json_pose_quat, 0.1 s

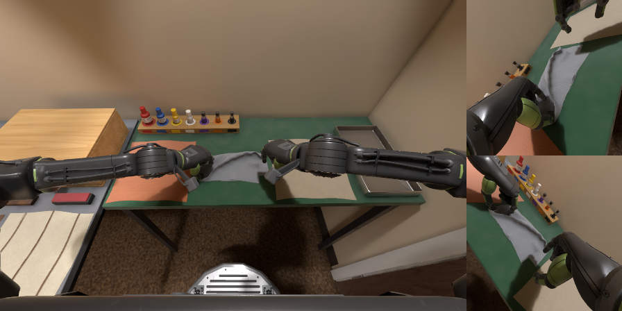R 414 -111 77, 7 3 -100, 90 42 8, 33, tips 15 14 124, 15 79 125, 6 44 74, -10 40 66, -22 39 59. L 444 94 18, 11 -9 -99, -79 60 -14, 18, tips 15 -23 124, 15 -70 126, 6 -44 74, -10 -40 66, -22 -39 60. Base. Head 0 52. Camera 97 0 545, 62 0 -79, 0 -100 0
{"right": {"position": [0.414, -0.111, 0.077], "rotation": [0.023, 0.535, 0.844, 0.033], "gripper": 0.033, "thumb": [0.015, 0.014, 0.124], "index": [0.015, 0.079, 0.125], "middle": [0.006, 0.044, 0.074], "ring": [-0.010, 0.040, 0.066], "little": [-0.022, 0.039, 0.059]}, "left": {"position": [0.444, 0.094, 0.018], "rotation": [0.032, -0.442, 0.894, -0.065], "gripper": 0.018, "thumb": [0.015, -0.023, 0.124], "index": [0.015, -0.070, 0.126], "middle": [0.006, -0.044, 0.074], "ring": [-0.010, -0.040, 0.066], "little": [-0.022, -0.039, 0.060]}, "base": [0.000, 0.000, 0.000], "head": [0.001, 0.906]}

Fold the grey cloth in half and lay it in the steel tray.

{"right": {"gripper": 0.032, "thumb": [0.015, 0.015, 0.124], "little": [-0.021, 0.039, 0.059]}, "left": {"position": [0.441, 0.097, 0.016], "gripper": 0.014, "thumb": [0.015, -0.026, 0.125], "index": [0.015, -0.064, 0.125], "middle": [0.006, -0.044, 0.075], "little": [-0.021, -0.039, 0.060]}, "head": [-0.001, 0.905]}
